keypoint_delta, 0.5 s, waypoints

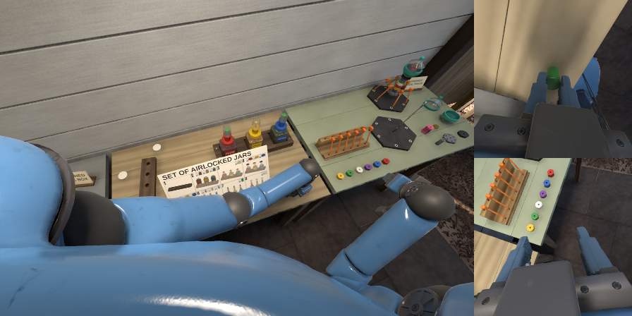R 515 571 235, 46 74 48, 71 1 -70, 68. L 254 831 312, 0 100 0, 50 0 -87, 20. Base. Camera 887, 0 86 51, 100 0 0

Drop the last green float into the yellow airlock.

R500500500496499503503500497 L431370615504500509496500491 B500500500
